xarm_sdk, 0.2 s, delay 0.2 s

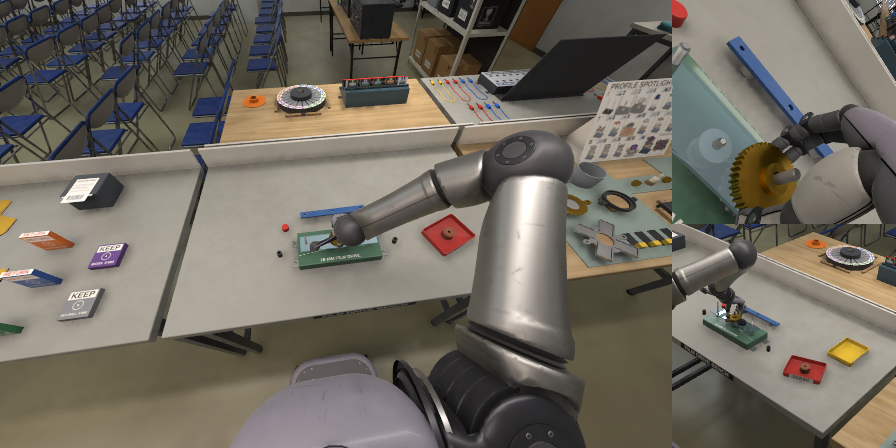R 476 -66 875, 0 0 -100, 100 1 0, 49, tips 13 8 105, 20 69 105, 5 69 105, -8 35 47. Base. Head -8 55. Camera 123 -11 1452, 57 -8 -82, -14 -99 0
arm.set_servo_cartesian([476.2, -66.5, 875.3, -180.0, -0.1, 90.4])
arm.set_gripper_position(514)
arm.move_thumb(12.6, 7.6, 104.8)
arm.move_index(20.0, 68.6, 105.2)
arm.move_middle(5.2, 69.3, 105.4)
arm.move_ring(-8.1, 35.4, 47.4)
base.move(0.0, 0.0, 0.0)
head.move(-7.9, 55.0)

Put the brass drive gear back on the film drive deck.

arm.set_servo_cartesian([476.0, -66.4, 872.2, -180.0, -0.1, 90.5])
arm.set_gripper_position(588)
arm.move_thumb(12.5, 3.3, 104.6)
arm.move_index(20.3, 73.1, 105.3)
arm.move_middle(5.2, 73.8, 105.5)
arm.move_ring(-8.1, 35.5, 47.3)
head.move(-7.8, 54.9)
